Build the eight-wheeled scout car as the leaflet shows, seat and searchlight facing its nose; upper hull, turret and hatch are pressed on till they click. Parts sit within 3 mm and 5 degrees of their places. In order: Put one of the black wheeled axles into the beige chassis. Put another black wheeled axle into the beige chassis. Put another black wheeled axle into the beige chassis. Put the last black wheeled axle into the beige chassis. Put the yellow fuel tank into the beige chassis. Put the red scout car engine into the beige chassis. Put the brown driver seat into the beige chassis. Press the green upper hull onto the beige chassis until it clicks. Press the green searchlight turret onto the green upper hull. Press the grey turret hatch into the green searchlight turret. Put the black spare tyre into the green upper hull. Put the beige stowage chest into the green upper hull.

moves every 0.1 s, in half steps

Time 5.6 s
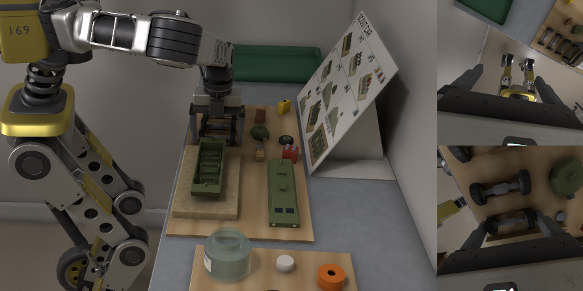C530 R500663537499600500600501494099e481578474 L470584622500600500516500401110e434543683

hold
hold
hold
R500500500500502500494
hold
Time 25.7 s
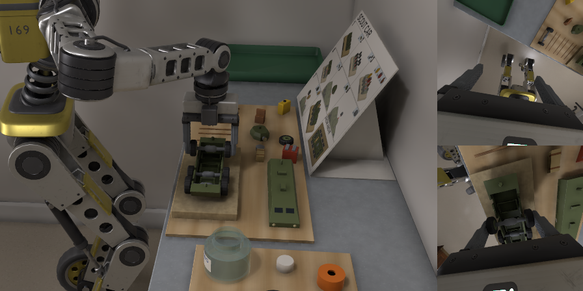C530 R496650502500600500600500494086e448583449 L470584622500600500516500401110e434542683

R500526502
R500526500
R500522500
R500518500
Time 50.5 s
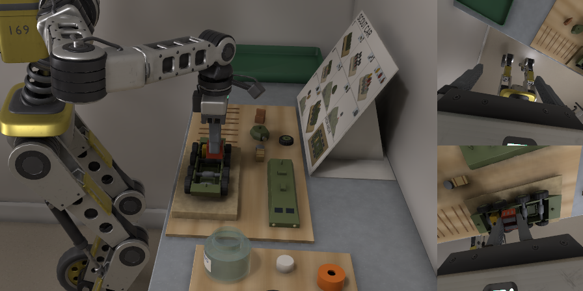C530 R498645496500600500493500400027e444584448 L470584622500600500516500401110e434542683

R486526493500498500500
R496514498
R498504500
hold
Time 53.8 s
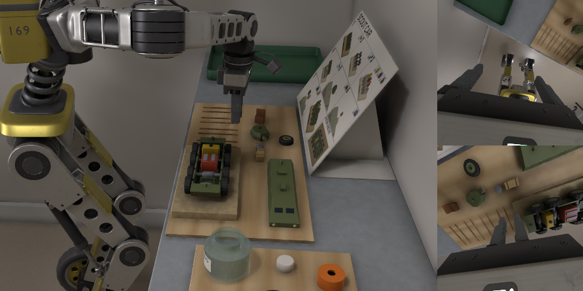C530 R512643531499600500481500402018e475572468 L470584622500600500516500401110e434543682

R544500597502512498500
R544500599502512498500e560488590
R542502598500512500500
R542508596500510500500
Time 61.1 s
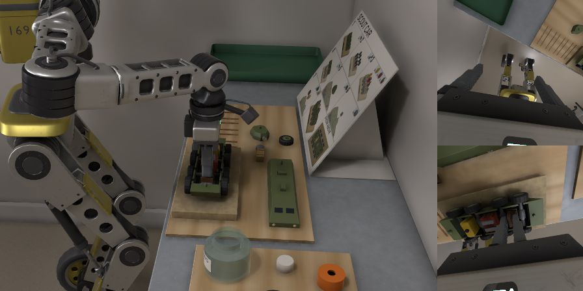C530 R495651484500600501494501400013e435588446 L470584622500600500516500401110e434543683

R502484500
R508470501500504500500
R528466500500524500500
R550474501500544500500
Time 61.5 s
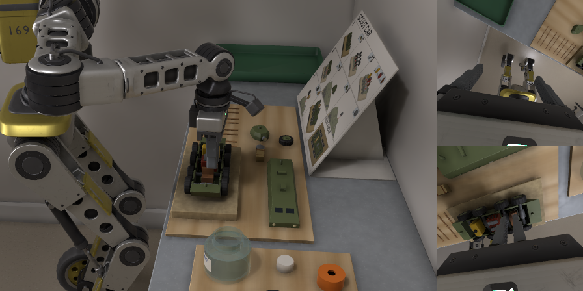C530 R499646484500600501482501402013e437587446 L470584622500600500516500401110e434543683

R560484500498562500500
R560492500498572500540
R558494500500576500540e551474519
R556498500500578500540e547472519
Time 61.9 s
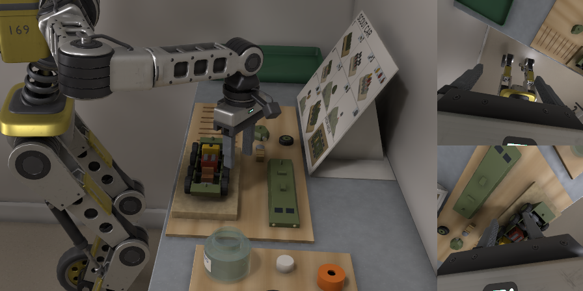C530 R512644485500600500434500425067e448582449 L470584622500600500516500401110e434542683

R556500498500578500500e547476521
R556502498500578500500e543482521
R556506500500578500500e550484527
R558512500500574500500
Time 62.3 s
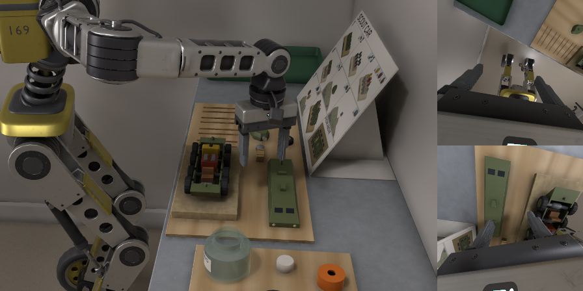C530 R524645485499600500404499473071e459577455 L470584622500600500516500401110e434543683

R558522500500564498500
R552530501500552498500
R534532500500530500500
R518528501500512500500
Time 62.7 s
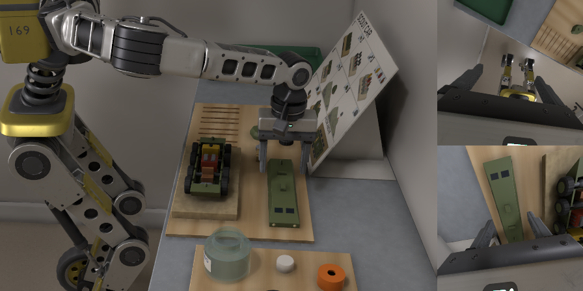C530 R534651485499600500400499505071e468577461 L470584622500600500516500401110e433543682

R506518500
hold
hold
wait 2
R500508500498502500500
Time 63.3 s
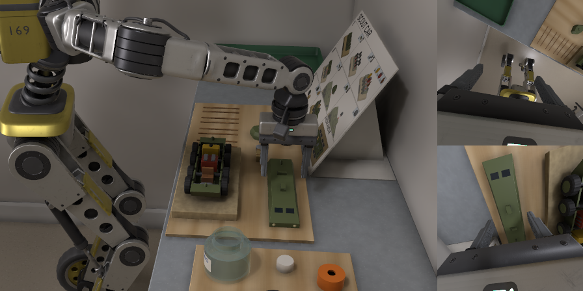C530 R534653485500600500400500505071e469578461 L470584622500600500516500401110e434543682

R500518500
R500530500
R500538500
R500538500
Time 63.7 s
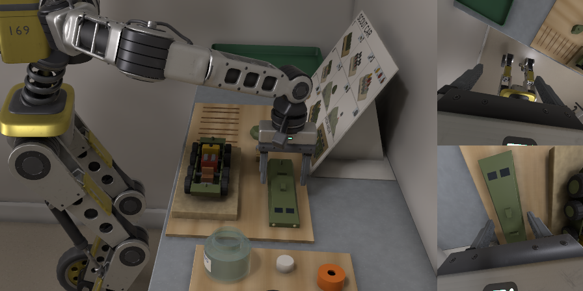C530 R534658485499600499400500506071e470580462 L470584622500600500516500401110e434543682

R500534500
R500524500
R500516500
hold
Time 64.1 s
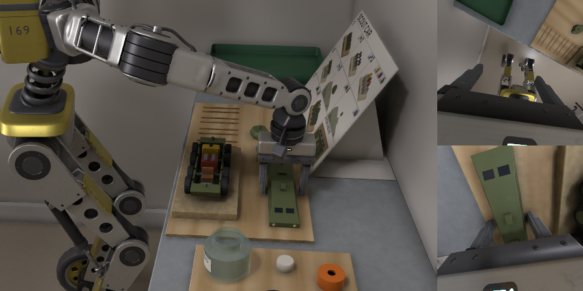C530 R534664485500600500400500506071e471582463 L470584622500600500516500401110e434543682

hold
R500500500500500498460
R500500500500500500460
R498500500500500500460
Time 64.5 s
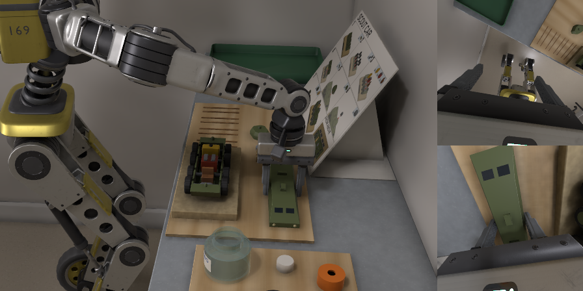C530 R534664485500600499400500506057e471582463 L470584622500600500516500401110e434543682

R500500500500500500490
R500500500500500500490
R500500500500500500490
hold
hold
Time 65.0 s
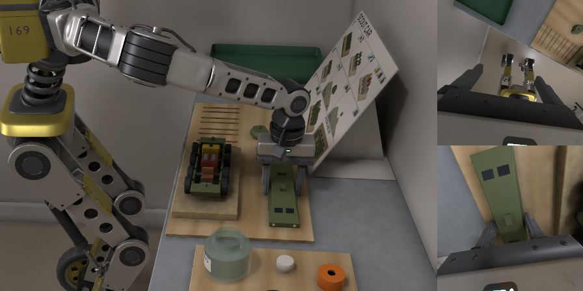C530 R534664485500600499400500506057e471582463 L470584622500600500516500401110e434543682

hold
hold
R500484500
R496464500
R488442503
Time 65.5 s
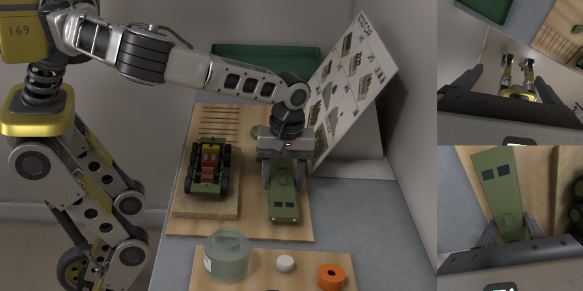C530 R533659485500600499400500506057e470581462 L470584622500600500516500401110e434543682

R478428505e473474482
R459430513e460476474
R437440518
R419462521
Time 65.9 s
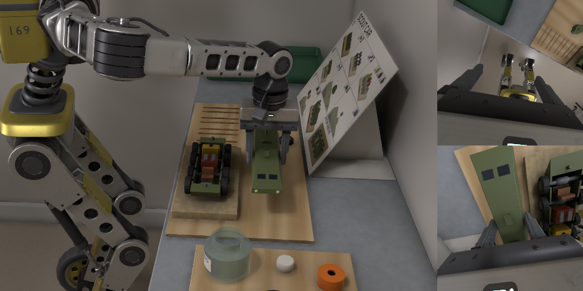C530 R523645488501600499400501506057e461577456 L470584622500600500516500401110e434543682

R411480524502500502500
R409494526
R413502525
R425508521
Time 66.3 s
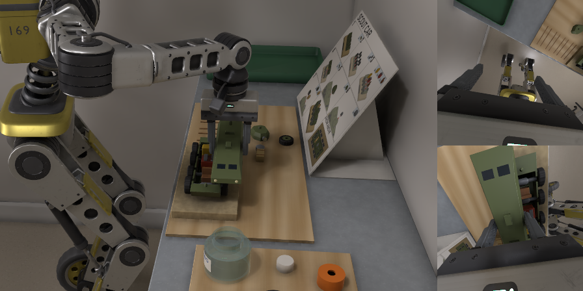C530 R504644493500600500400500506057e448581449 L470584622500600500516500401110e434543682

R439510516
R459514511
R476516507
R488510505
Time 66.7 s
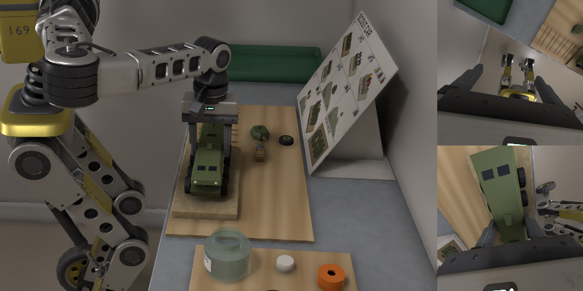C530 R496647495500600500400500506057e442584447 L470584622500600500516500401110e434543682

R496504500
hold
hold
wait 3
R502504500
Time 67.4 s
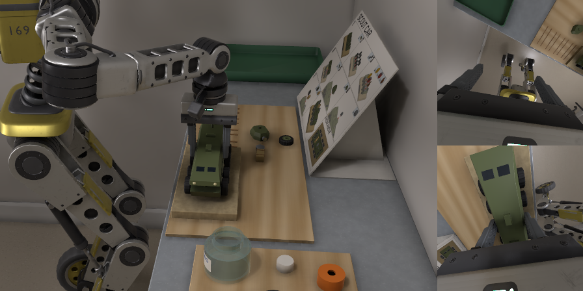C530 R496647495500600500400500506057e442585447 L470584622500600500516500401110e433543682

R502510502502498500500
R500514502
R500514500
R500512500
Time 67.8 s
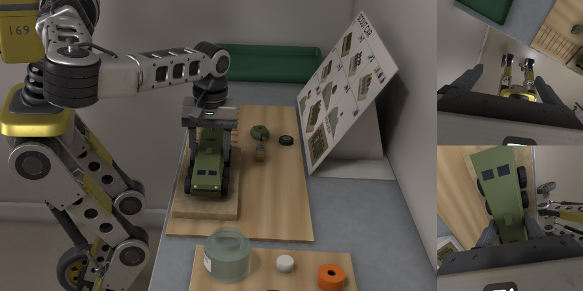C530 R496650495500600500400500505057e443585448 L470584622500600500516500401110e434543682

R500512500
hold
hold
hold
R500498500
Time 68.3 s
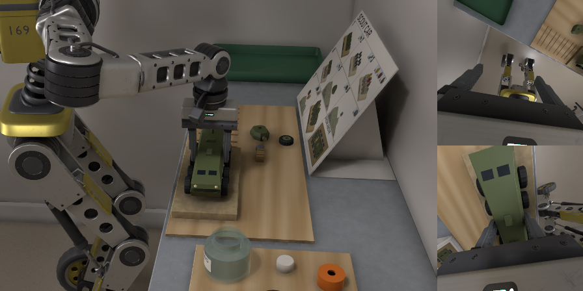C530 R496650495500600499400500505057e443585448 L470584622500600500516500401110e434543683

R498490500
R500484500
R500482500
R500490500
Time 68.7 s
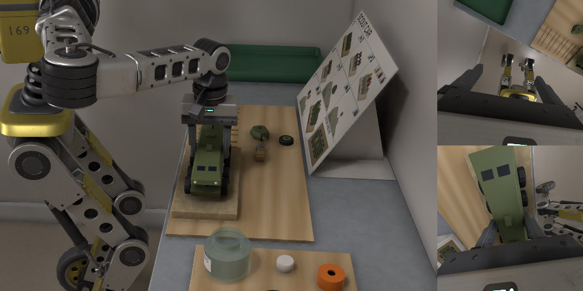C530 R496647495500600501400500505057e442585447 L470584622500600500516500401110e434543682

R500496500
hold
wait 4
R500506500504502500500
R498512500506502500500
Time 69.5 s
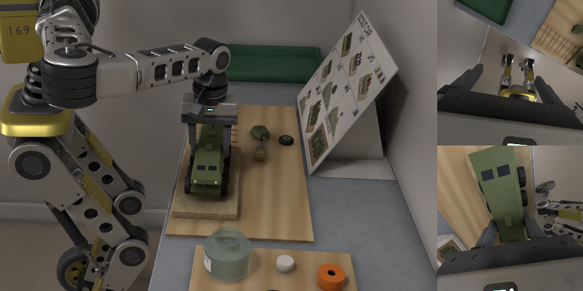C530 R496648495500600502400500506057e442585447 L470584622500600500516500401110e434543682

R498516500
R500514500
R500512500
R500508500
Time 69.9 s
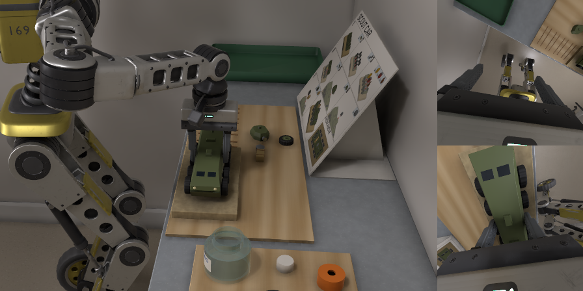C530 R496651495500600504400500506057e441585447 L470584622500600500516500401110e434543682

R500504500
hold
hold
R500506500
R500510500
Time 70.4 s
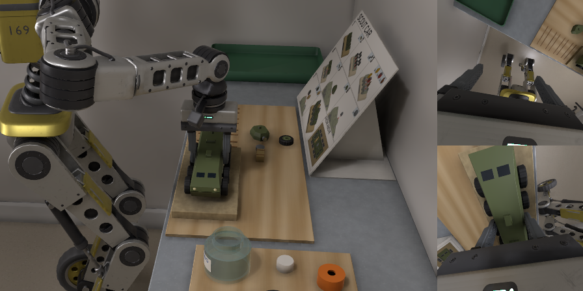C530 R496651495500600503400500506057e441585447 L470584622500600500516500401110e434543682

R500514500
R500520500
R500524500
R498528500
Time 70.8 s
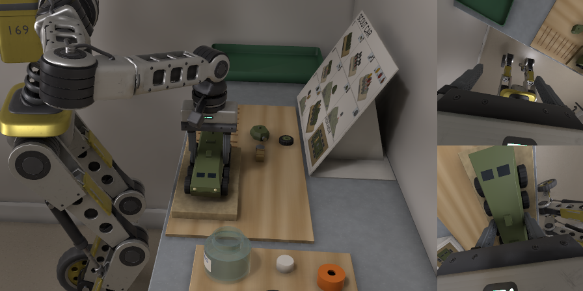C530 R496651495500600503400500506057e442585447 L470584622500600500516500401110e434543683

R498532500
R500534500
hold
R500536500
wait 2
R500530500
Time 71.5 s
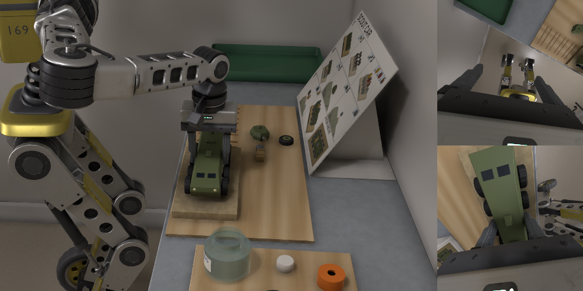C530 R496651495501600503400500506057e442585447 L470584622500600500516500401110e434543683

R500522500
R500516500
R500510500
R500504500
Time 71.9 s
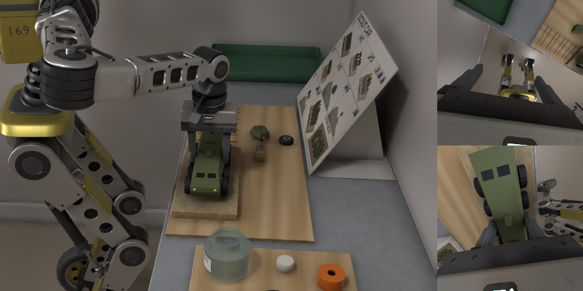C530 R496651495500600503400500506057e442586447 L470584622500600500516500401110e433543683

R500498500
hold
hold
R500498500502500502510
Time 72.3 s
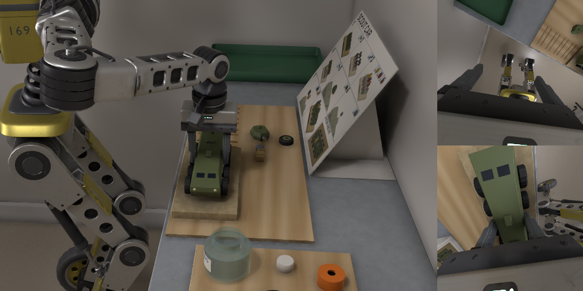C530 R496651495500600503400500506057e441586447 L470584622500600500516500401110e433543682

R500498500502500502509
R500498500
hold
hold
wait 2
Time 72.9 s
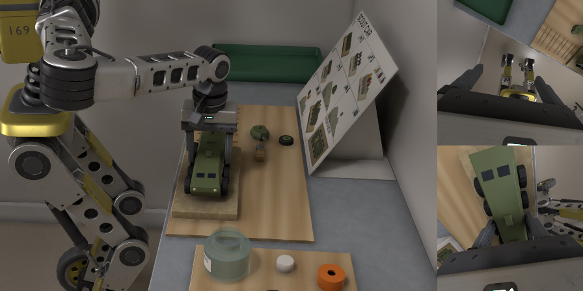C530 R496651495500600504400499506066e441585447 L470584622500600500516500401110e433543682

R500484500
R502468502
R507462514500498500500
R516464529500496500500
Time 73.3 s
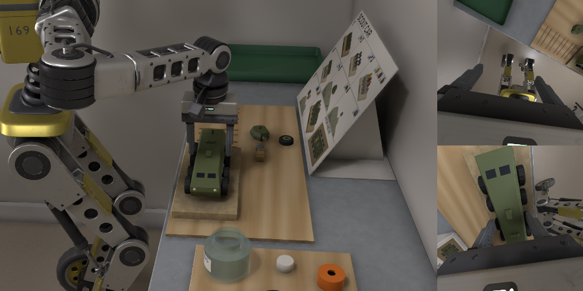C530 R496645496500600504400500506066e442585447 L470584622500600500516500401110e434543682

R531472554498492500500
R545480573498488500500
R551490585498484500500e597456550
R552496589498482498488e596458560
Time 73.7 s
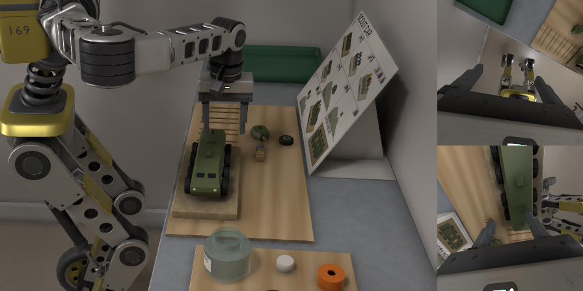C530 R505641511499600503400499497066e459577455 L470584622500600500516500401110e434543682

R552498589498480498500
R552500589500478500500
R554506587500480500500
R552510587498482498500
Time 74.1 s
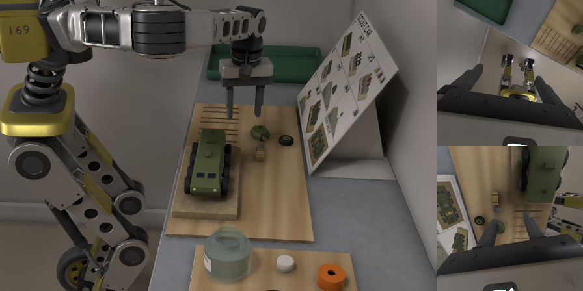C530 R516641530499600501402499482054e477572471 L470584622500600500516500401110e434542683

R549522583498484498500
R545536575500486498500
R534548556500490498500
R522552535e525520543
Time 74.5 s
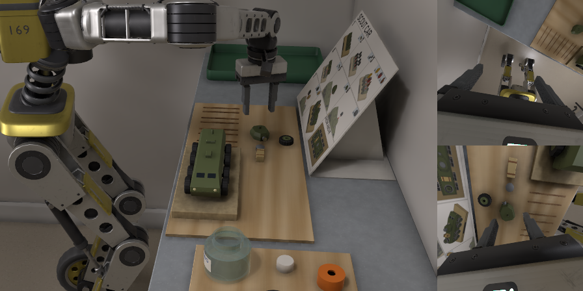C530 R525648546500600500404500472054e489575487 L470584622500600500516500401110e434542683

R511546515e514512525
R504532506e507512512
R500516502
R500506500
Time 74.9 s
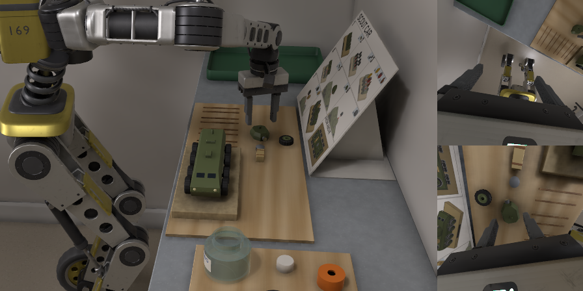C530 R527655549500600500404500472054e491577491 L470584622500600500516500401110e433543683

hold
hold
hold
R500510500
R500522500
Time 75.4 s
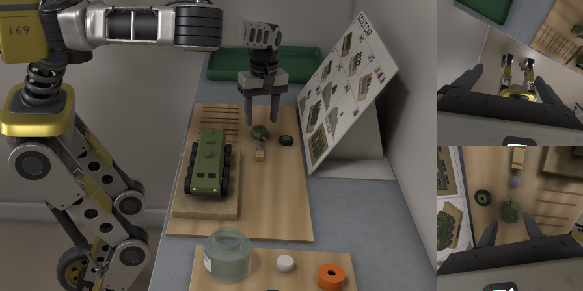C530 R527656549500600500404500472054e491578491 L470584622500600500516500401110e433543682

R500534500500498502500
R500536498
R500530498500500500500
R500520500
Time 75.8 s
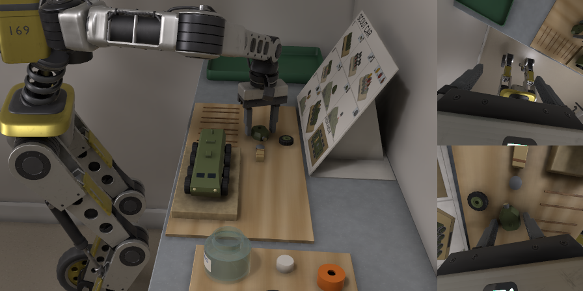C530 R527663548500600500404500471054e492581492 L470584622500600500516500401110e434543682

hold
R500504500
hold
R500500500500500500460
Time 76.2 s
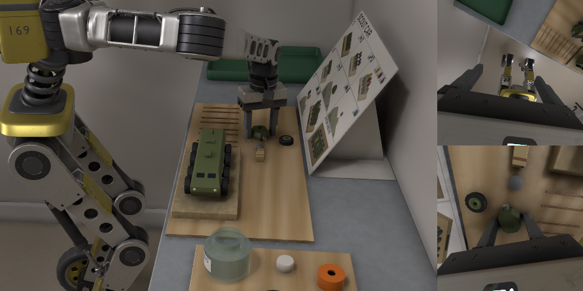C530 R527664548500600500404500471054e492582492 L470584622500600500516500401110e434543682

R500500500500500500460
R500500500500500500460
R500500500500500500490
R500500500500500500490
R500500500500500500490
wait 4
R500482500
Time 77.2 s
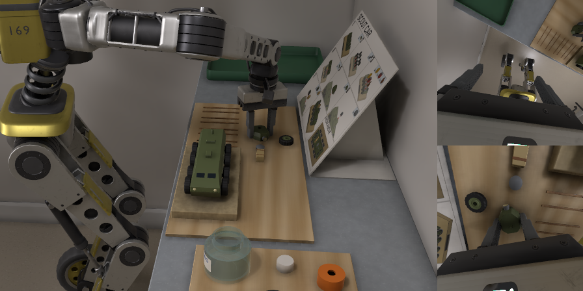C530 R527664548500600500404500471041e492582492 L470584622500600500516500401110e434543682

R498460498
R495434490
R489418481500502500500
R480414465500504500500
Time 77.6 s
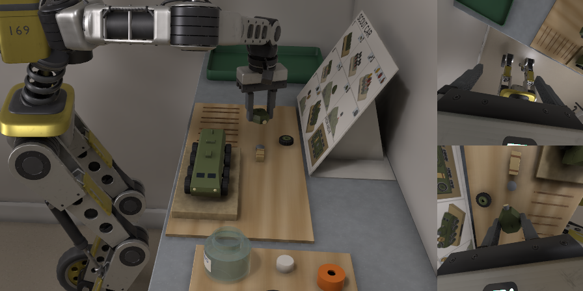C530 R525649546500600500404500472041e489576487 L470584622500600500516500401110e434543682

R469424446500508500500
R461444428500512502500
R455464417500516502500e439486424
R450482411500518500500
